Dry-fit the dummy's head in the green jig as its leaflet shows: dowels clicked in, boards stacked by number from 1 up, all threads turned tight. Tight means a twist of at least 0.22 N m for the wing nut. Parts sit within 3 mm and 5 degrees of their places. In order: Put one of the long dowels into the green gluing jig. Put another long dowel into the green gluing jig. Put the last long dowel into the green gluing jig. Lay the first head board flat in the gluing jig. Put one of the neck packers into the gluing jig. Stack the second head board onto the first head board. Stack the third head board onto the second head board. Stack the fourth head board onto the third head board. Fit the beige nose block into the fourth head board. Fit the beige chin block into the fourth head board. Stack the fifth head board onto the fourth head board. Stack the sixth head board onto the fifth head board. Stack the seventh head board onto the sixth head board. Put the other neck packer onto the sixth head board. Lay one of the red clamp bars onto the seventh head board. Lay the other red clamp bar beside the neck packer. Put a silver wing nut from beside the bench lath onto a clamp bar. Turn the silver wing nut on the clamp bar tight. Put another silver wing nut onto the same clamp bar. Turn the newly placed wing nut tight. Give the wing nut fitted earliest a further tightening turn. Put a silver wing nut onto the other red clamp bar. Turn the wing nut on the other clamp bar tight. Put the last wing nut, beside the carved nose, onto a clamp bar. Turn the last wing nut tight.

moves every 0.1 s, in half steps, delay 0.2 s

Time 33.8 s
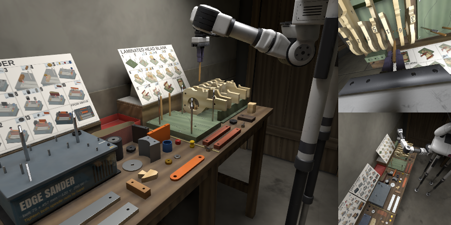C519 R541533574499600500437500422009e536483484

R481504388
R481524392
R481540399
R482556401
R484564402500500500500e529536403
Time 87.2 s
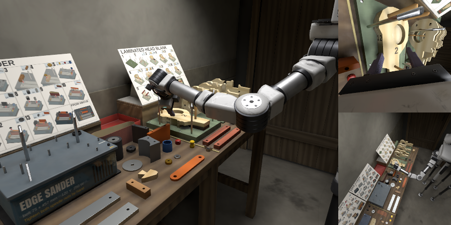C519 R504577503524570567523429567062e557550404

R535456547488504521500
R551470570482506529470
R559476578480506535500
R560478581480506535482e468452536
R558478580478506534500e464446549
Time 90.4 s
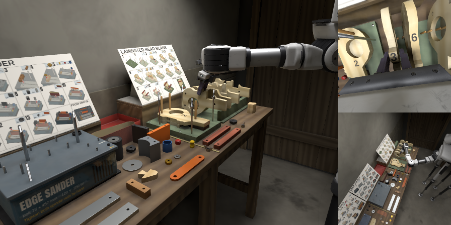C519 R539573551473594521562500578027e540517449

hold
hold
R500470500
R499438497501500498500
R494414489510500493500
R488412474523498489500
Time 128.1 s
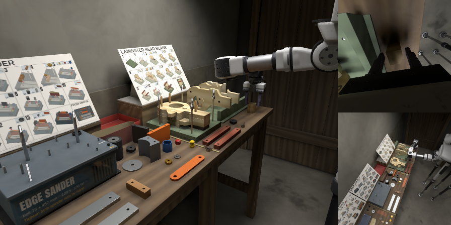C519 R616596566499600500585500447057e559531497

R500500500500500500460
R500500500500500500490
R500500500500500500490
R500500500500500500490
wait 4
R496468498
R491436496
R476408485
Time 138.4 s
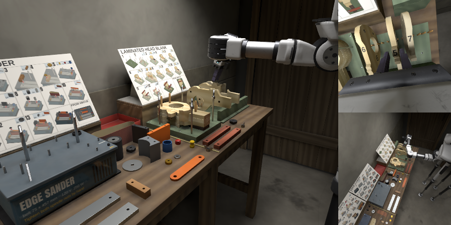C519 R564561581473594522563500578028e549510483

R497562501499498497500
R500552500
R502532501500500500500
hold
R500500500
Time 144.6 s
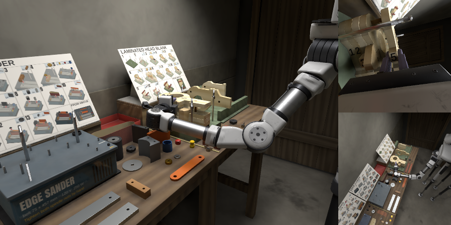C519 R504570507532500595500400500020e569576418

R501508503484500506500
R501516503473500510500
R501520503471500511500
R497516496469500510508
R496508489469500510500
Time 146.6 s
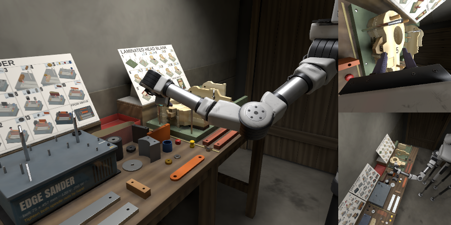C519 R500565497527553580518415550042e560556406

R503474504499500502500e496496503
R509452513497500505493
R530458540489500515500
R550482568481500526488
R564498585476502533500
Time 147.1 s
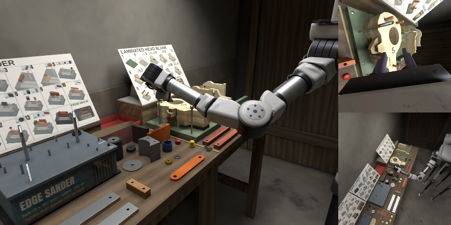C519 R502559499526555579520417551042e559555406

R567502589476502533488
R567504589474502532500
R567504589474502532500
R565502588471504533500
R565502588470504530500
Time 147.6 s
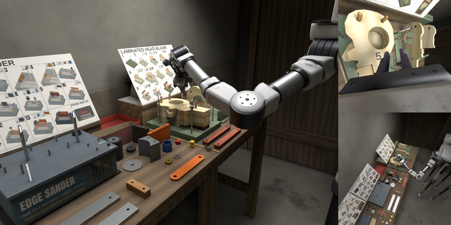C519 R518559521509576565541438567027e555549408

R565502588470506530500e454436589
R568502587469506528500e459436607
R568500587469506528500
R566500586468506527500
R563502582468506525500
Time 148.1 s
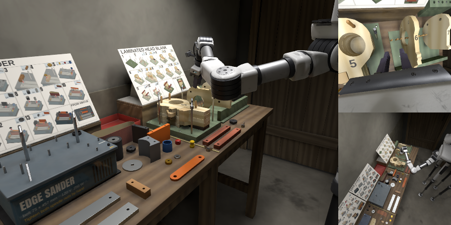C519 R535560543489590543557470577027e543533428

R557504575472506522500
R536520550480504515500
R516532523490502507500
R503526504
hold
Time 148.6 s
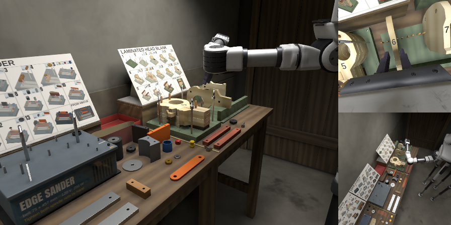C519 R548562561474594522563499578027e542518460

hold
hold
hold
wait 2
R499526502499500502500
R499550502
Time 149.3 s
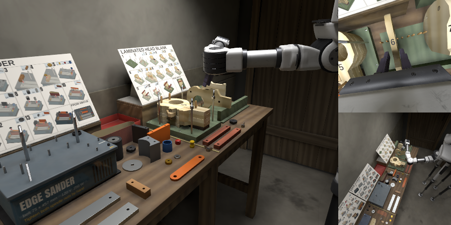C519 R548564561474594522563499578027e542519460

R499562502
R500552500
R501534498
hold
hold
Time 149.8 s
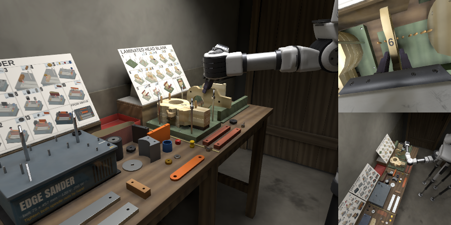C519 R548575561473594521563500578027e542524461

R500500500500500500472
hold
hold
hold
hold
hold
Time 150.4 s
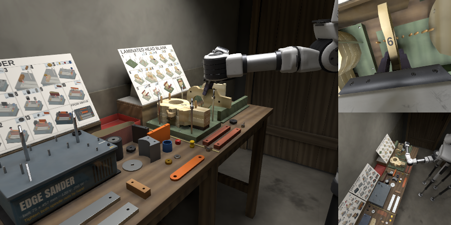C519 R548576561473594522563500578018e542525460

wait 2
R500468500
R498436499503500499500
R493410488511498496500
R485412471520498490500
R468426450537496482500e493530387
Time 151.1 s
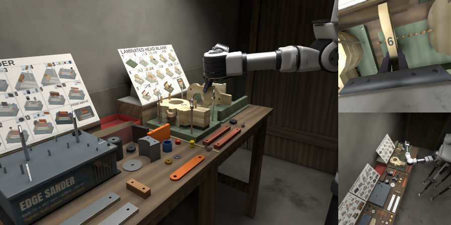C519 R548571561473594522563500578018e542522460

R455446435550496473500
R442462425558496465500
R436470424560498462500
R432472424561498460500
R430472423559500459500
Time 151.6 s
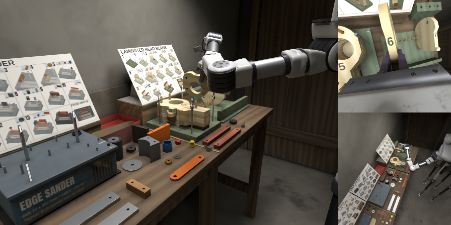C519 R539554548489585552557463573018e543532431

R431472421558502456500
R433472422556504456500
R433478422554506455500
R434488423551508457500
R441516428545510459500
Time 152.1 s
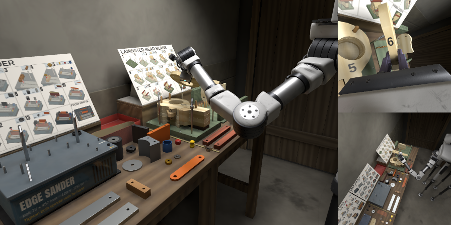C519 R522547528515547587534415540018e560560410

R450542437539510463500
R466560455528510473500
R479562470517506482500
R493558488
R497552496502502496500
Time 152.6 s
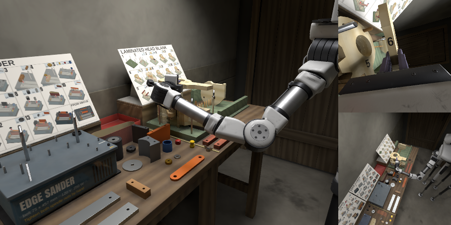C519 R508552510531504595504400503018e568573415

R501532503
R501512503
hold
hold
hold
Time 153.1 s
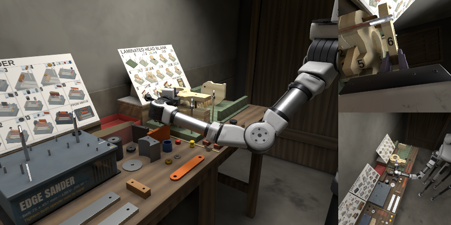C519 R507563509533500595500400500018e570576417

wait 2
R499508497
R497516496501498498500
R496522498
R498522499
R498522499
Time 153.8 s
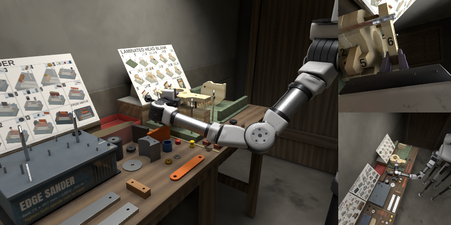C519 R506564509532500595500400500018e570576417

R498520499
R500512500
hold
R500500500
hold
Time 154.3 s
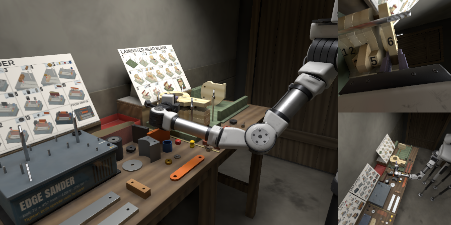C519 R506569509532500595500400500018e571577418

hold
R500500500500500500510
R500500500500500500506
hold
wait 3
R498498499495500502504
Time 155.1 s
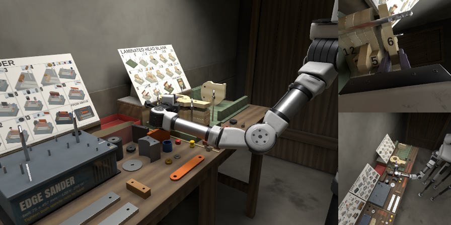C519 R506569509532500595500400500024e571577418

R499498497484500506500
R498496495473500510508
R499496493469500510500
R498498495469500510504
R499496493469500510500
R497498492468500512503
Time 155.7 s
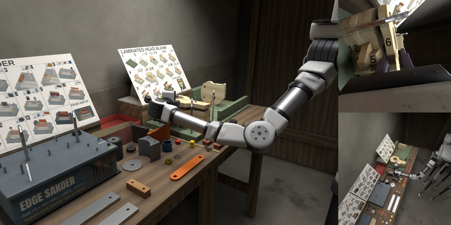C519 R506570508531517593505401516033e568573414

R496498489468498512500
R494500484468498512500e479466484
R492498479469500510500
R491496472474500508500
R490496469484500506500
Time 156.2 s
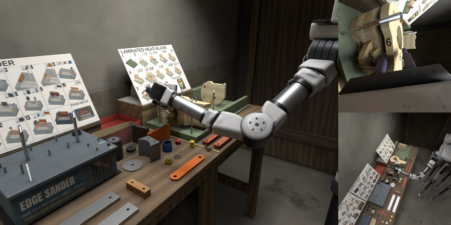C519 R506569508528542586514409539040e564566410

R495494478493500501503
R492488483
R492472483
R495456482
R498458486
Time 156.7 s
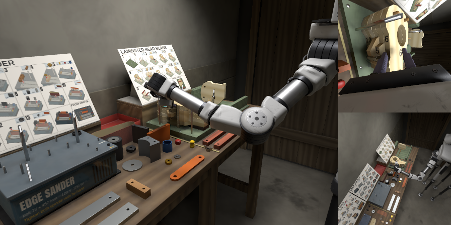C519 R504568502526552581516415550040e562561407

R499478493
R498496499
hold
hold
hold
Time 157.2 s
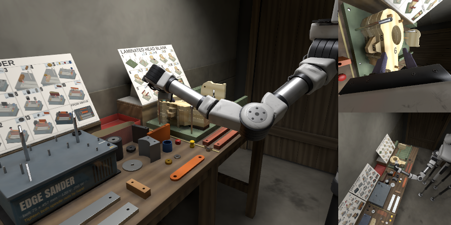C519 R503561500526553581517415550043e560557405

hold
R503474504499500502500
R509452513496500503494
R529456542492500512500
R548482571487502518490
R561502591483502523500
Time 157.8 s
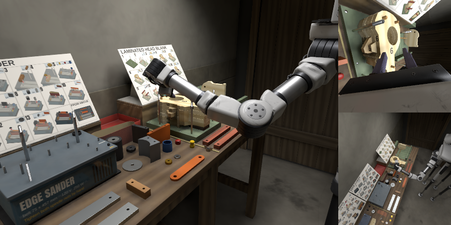C519 R504555501526554580518416551043e559555405

R564506594482500525496
R564506594482500525500
R563504591483502523500e470474541
R562506593483502523500e466468555
R564506594481502522500e462460562
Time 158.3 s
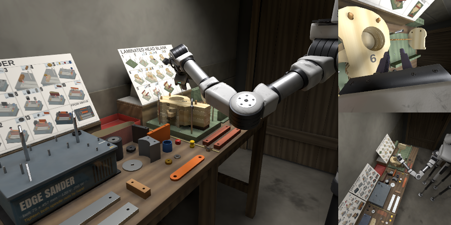C519 R520555524514570570534430563029e554550409

R565506592480502524500e461450574
R563504591481502522497
R563504591479504521500
R563504591479504521497
R563506591479504521500
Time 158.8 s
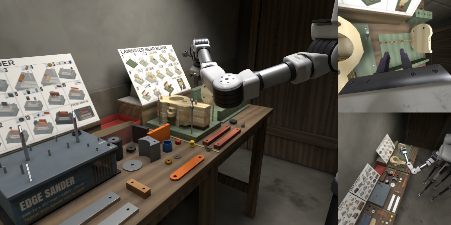C519 R536556548500582557548450572029e545539427

R562504593479504521500
R563504591477504520500
R563504591476504518500
R563504591476506518500
R561502591476506518500
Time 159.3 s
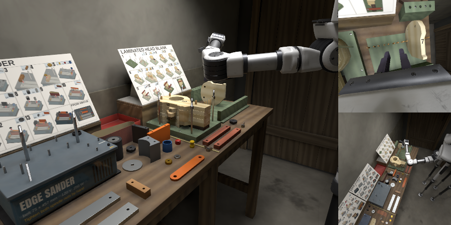C519 R552558571486591540557474578026e542524457

R561502588478506518500
R556506579481504518500
R537522553488502512500
R516534523
R502528505
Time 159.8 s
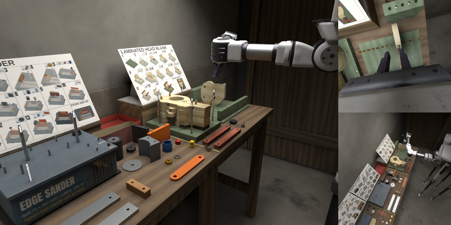C519 R567559593474594523563498578026e554513491

R500510500500500500500
hold
hold
hold
hold
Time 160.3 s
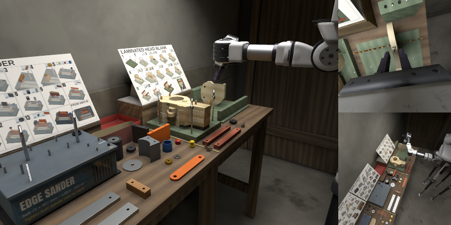C519 R568563595473594522563500578026e557514496

hold
R497526501
R496550500497500501500
R496562500
R500550500
R502532501
hold
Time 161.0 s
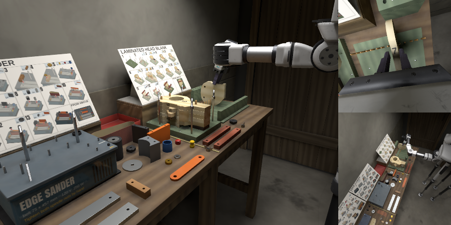C519 R567571595473594520563501578026e557518496

hold
R500498500500500500474
hold
hold
hold
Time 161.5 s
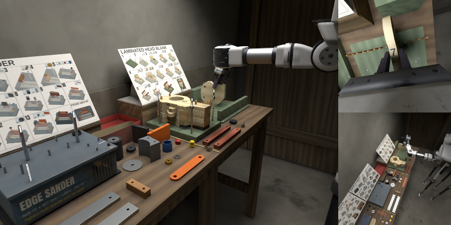C519 R568575595472594520563501578026e557520496

hold
hold
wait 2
R500470500
R499440497
R492416485507500499500
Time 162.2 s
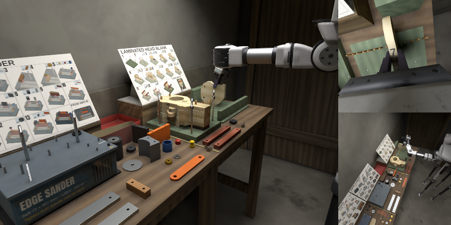C519 R568575595473594521563501578017e557520496

R481418469516498494500e466480451
R461432446525496489500e444500408
R451450431532498484500e439524375
R442466420538498480500
R440468421540498477500
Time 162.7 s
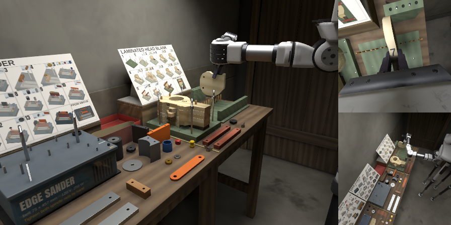C519 R564558589476592530562491578017e551515486

R436476419538498476500
R433474422538498476500
R431476421539498474500
R431474421539498474500
R431474421539500474500
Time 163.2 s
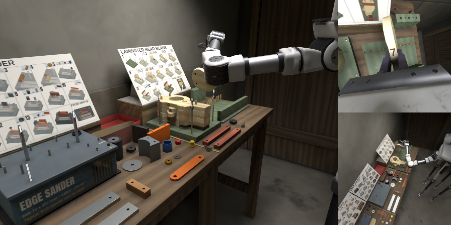C519 R548550569492581558555455570017e542529449

R433472422539500474500
R431472421537502473500
R432474420535504472500
R432474420533506471500
R432474420534506470500e536558479
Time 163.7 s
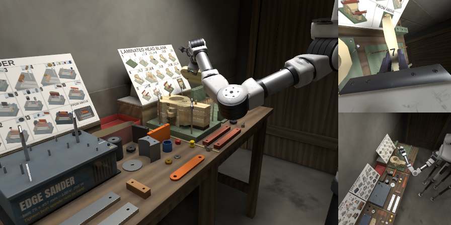C519 R531543549509557582541423549017e550549423

R433482420533506471500
R437494422531504472500
R443514429528506473500
R447536433527506475500
R451560440524508478500
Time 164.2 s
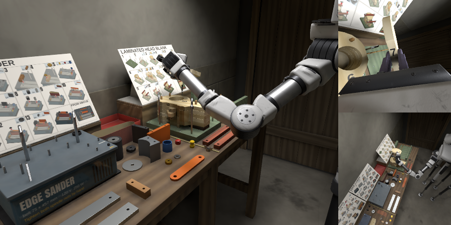C519 R514538528524527593520405522017e559563417

R456572444520508481500
R468572459516506485500
R480566473510504489500
R492560489
R497550496501500498500
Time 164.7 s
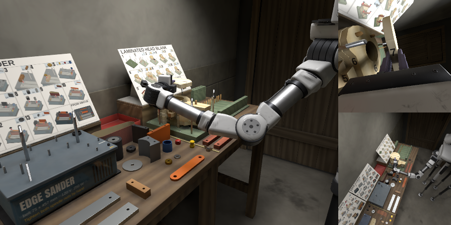C519 R502552513532503595503400502017e563570420

R500530500
R500512500
hold
hold
hold
